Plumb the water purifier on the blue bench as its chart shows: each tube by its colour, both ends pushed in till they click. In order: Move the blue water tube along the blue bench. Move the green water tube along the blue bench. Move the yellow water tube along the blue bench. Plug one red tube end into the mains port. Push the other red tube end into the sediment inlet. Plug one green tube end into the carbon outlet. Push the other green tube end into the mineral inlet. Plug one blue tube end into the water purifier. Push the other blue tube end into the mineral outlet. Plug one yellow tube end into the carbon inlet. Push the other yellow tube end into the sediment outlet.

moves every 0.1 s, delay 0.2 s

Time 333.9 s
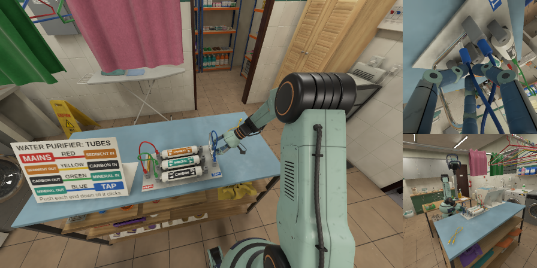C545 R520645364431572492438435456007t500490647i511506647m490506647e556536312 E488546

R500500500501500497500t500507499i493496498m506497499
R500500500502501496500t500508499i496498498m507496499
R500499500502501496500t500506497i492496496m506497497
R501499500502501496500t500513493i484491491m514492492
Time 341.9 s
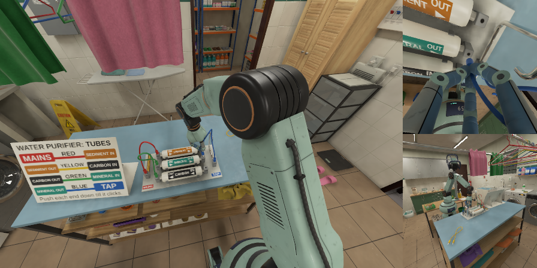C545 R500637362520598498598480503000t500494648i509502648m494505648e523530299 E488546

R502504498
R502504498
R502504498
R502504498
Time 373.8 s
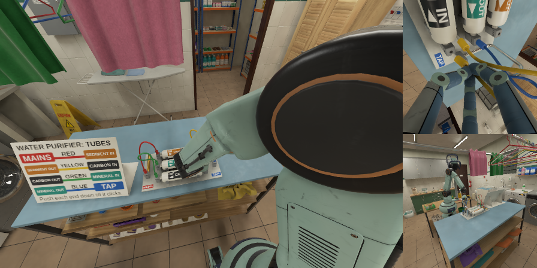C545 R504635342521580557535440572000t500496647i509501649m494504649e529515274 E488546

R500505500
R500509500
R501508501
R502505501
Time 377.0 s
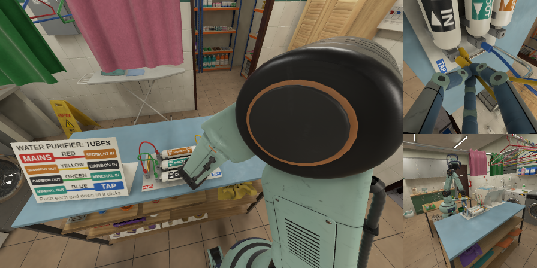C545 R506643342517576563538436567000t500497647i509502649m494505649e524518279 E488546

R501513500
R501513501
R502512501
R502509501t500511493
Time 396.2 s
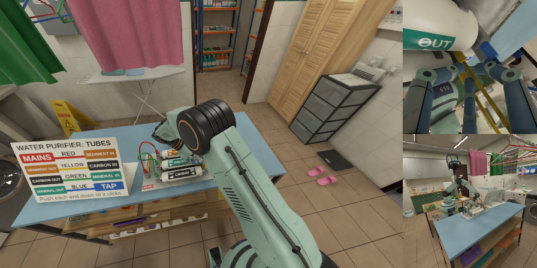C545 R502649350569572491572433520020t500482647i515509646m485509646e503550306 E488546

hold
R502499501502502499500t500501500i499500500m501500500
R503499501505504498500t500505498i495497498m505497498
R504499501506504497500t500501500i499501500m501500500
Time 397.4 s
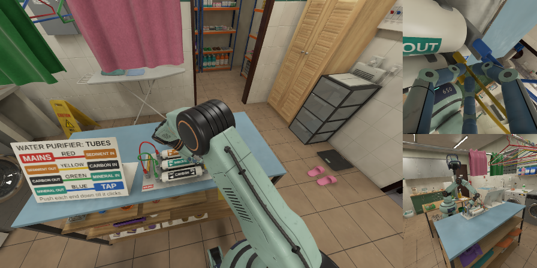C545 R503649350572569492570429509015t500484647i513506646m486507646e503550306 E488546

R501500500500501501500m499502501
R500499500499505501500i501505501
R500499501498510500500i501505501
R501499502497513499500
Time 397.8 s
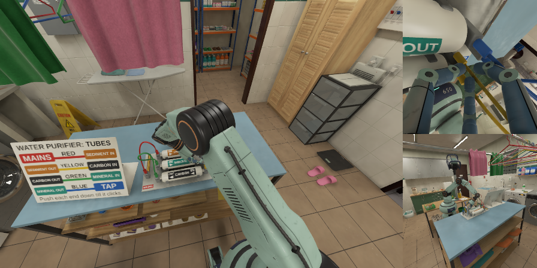C545 R503649350571570491570429509016t500484646i514507647m486508647e503550306 E488546

R501499502497512499500m500499500
R501499501498508500500
Rm501499499
R502500500
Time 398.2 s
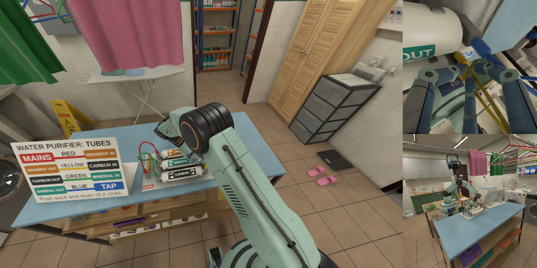C546 R503648350569568477570429500017t500484646i514508647m485509647e504555310 E488546

hold
hold
hold
R503500501503505500500
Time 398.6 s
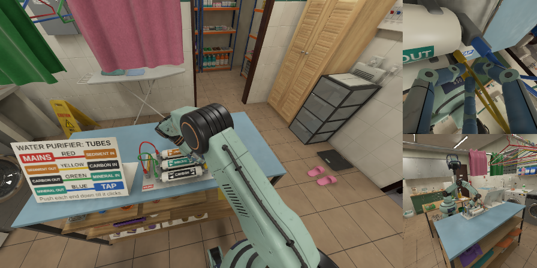C545 R503648350569568475570429500016t500484646i514508647m486508646e504555310 E488546

R504499501507510499500
R504499501509511499500
R504499501509511500500i501505500
R504498501509512500500
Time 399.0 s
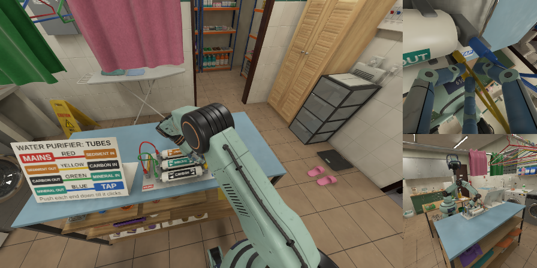C546 R503648350567569474569429489016t500484646i514507647m486508646e505555311 E488546

R504499501508511499500
R502500501505507499500
hold
Ri502502501
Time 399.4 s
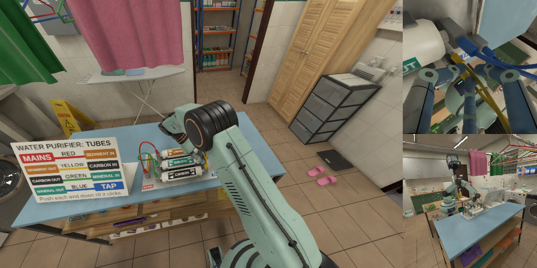C545 R504648351564571473565430470016t500484646i513510646m486508646e506553311 E488546

Ri502501501
R501499500
R501497501i502500501
R501494501i502500501
R501493502i502499501
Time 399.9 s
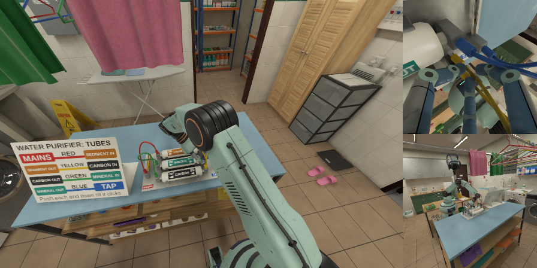C545 R504647351564572472565430469017t500484646i514510647m486508646e507553311 E488546

R501493502
R501492502
R501493501i501500500
R500496501
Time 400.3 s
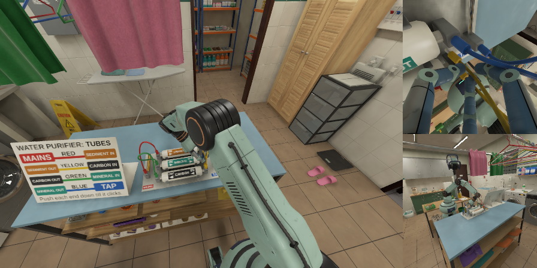C545 R505644351564572472565430469016t500484646i514508647m486508646e507552310 E488546

hold
hold
hold
hold
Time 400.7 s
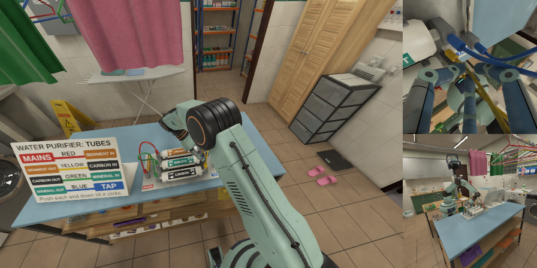C545 R505643352564572472565430469016t500484646i514508647m486508646e507551310 E488546

R502500500t500505500i495497500m504498500
R503500500
Rt500505500i495497500m504498500
Rt500505500i495497499m504498500
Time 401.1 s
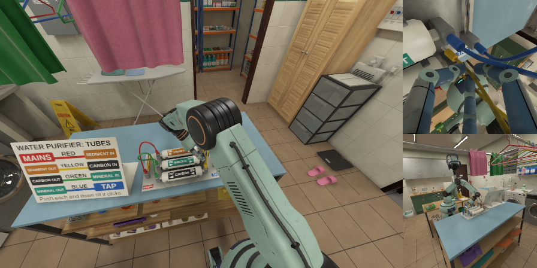C545 R505643352564572472565430469010t500487647i511507647m489507647e508551310 E488546

R500500500t500505500i495497499m504497500
Rt500505500i494496499m505497500
Rt500505500i493496499m506497499
R500500500t500505500m507497499
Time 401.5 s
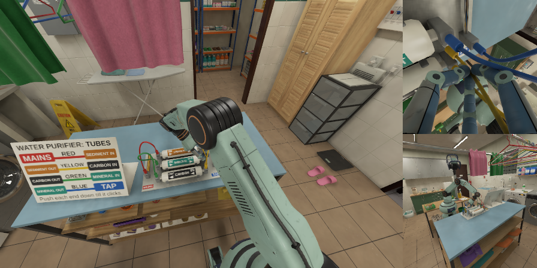C545 R505643352564572472565430469003t500493647i510505648m490505648e508551310 E488546

R497495501t500507499i496498498m504499498
R494490503t500506497i490495495m509496495
R493484503t500512493i482490489m517491490
R493480503t500517489i475486483m524486484
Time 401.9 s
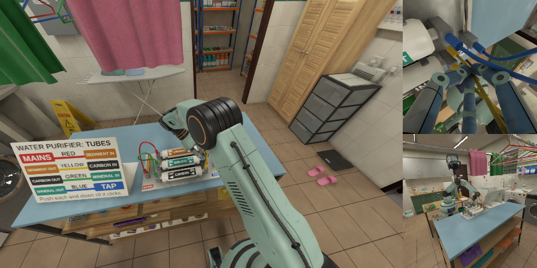C545 R504641352564572472565430469002t500495648i509505649m490505649e508551310 E488546

R492478503t500518489i474485482m525486483
R489478503
R483480503
R480485503
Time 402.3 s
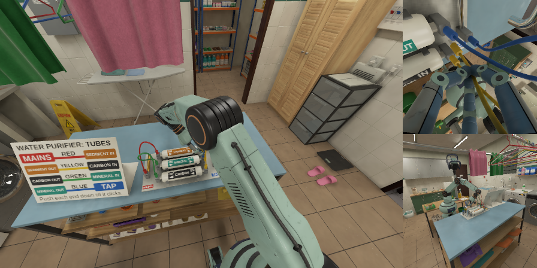C545 R500631353564572472565431469000t500494648i507504648m491504648e507549308 E488546

R487492502
hold
hold
hold
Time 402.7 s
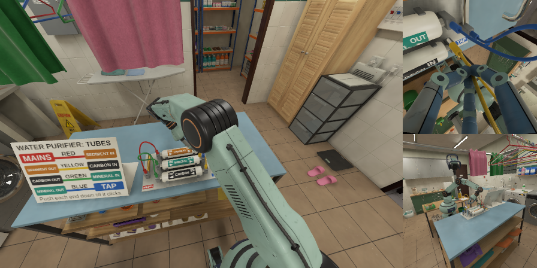C546 R495627354564572472565430469000t500494648i507504649m491504648e505551308 E488546

hold
R497499509499494500500
R495498518497487499500
R494497521496484499500
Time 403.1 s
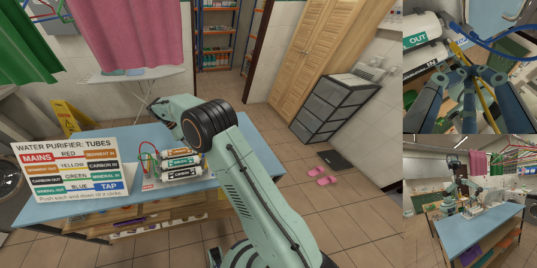C545 R495627356565572474566430472000t500494648i507504649m491504648e504552308 E488546

R494498520496484499500
R495498520496485498500
R497499520496486498500
R500499518497489499500
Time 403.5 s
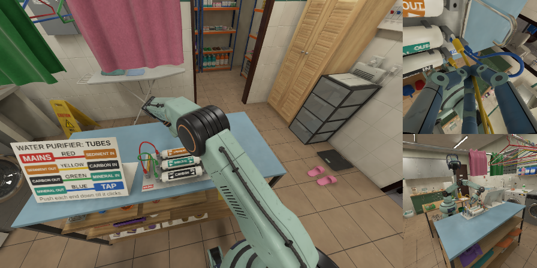C545 R492626365571569486569428492000t500494648i507504649m491504648e501558310 E488546

R501499517498491499500
R503500516499492499500
R503501515499493499500
R503500515498493499500
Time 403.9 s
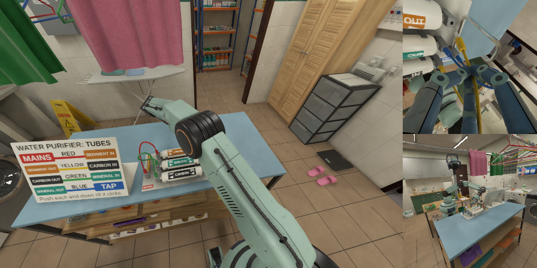C545 R493626373573568494568427505000t500495648i507504649m491504648e500562312 E488546

R503500515498493499500
R502500509
R501500503500498500500
hold
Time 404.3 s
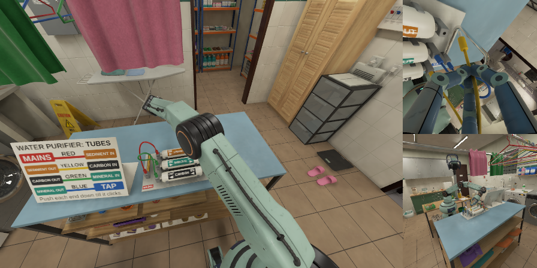C546 R494626379574567498566426512000t500495648i507504649m491504648e500565313 E488546

hold
hold
hold
R500499498495495502500
R500499495489489505500
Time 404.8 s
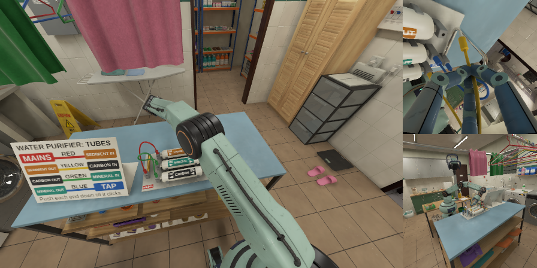C546 R494626379574567499566426513000t500495648i507504649m491504648e500564313 E488546

R501499494488487506500
R501499495488486505500
R501499495488486505500
R500499495489487505500
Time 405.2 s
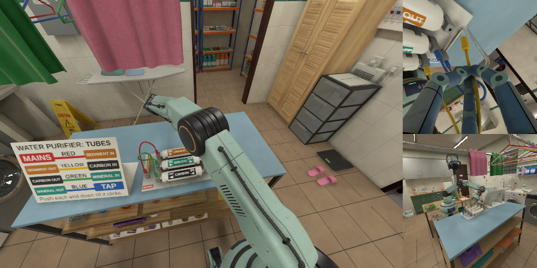C545 R494625377569572501567435537000t500495648i506504649m491504648e502557311 E488546

R500499497493492503500i477486483
hold
hold
hold
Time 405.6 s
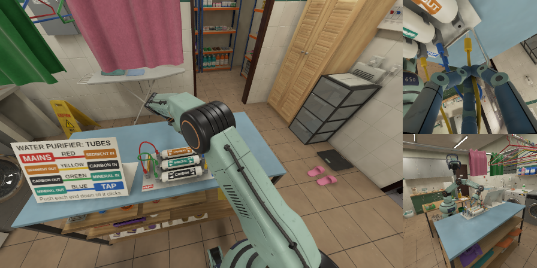C545 R494625375566575502564443552000t500495648i507504648m492502648e504553309 E488546

hold
R498502501496500500500
R496504502493500499500
R495506502491500498500
R495506501492500499500
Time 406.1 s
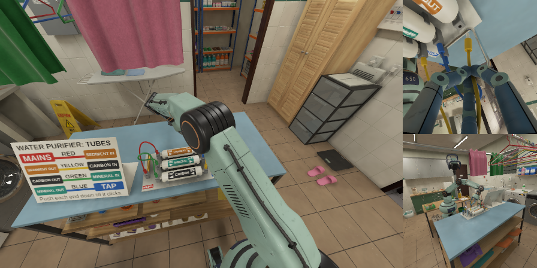C545 R494626376566575499564445554000t500495648i506504648m492502648e503557311 E488546

R497503501495500499500
R499501500
hold
hold
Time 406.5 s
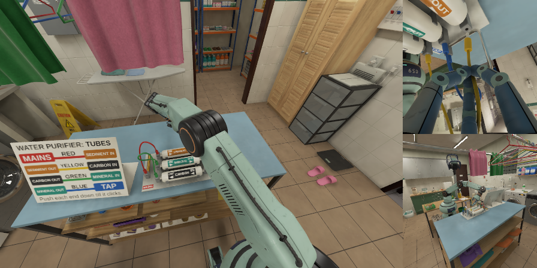C546 R492627376567574492563449559000t500495648i506504648m492502648e501563313 E488546

hold
R499504501
R499507502
R500507501
R502504500
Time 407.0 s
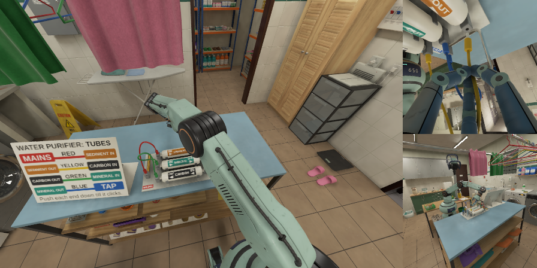C545 R492629376567574492563449559000t500495648i506504648m492502648e501564314 E488546

R503503500
R504503499
R503502499
R503502499
